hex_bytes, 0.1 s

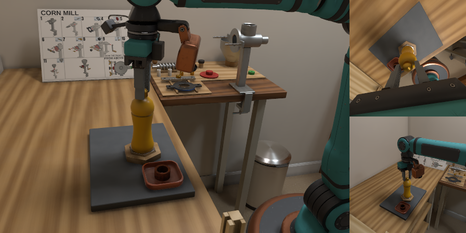R -62 260 640, 0 100 0, 18 0 98, 36. Camera 454, 2 45 89, 100 -4 0

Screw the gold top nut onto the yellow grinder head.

800800800800800800AB8
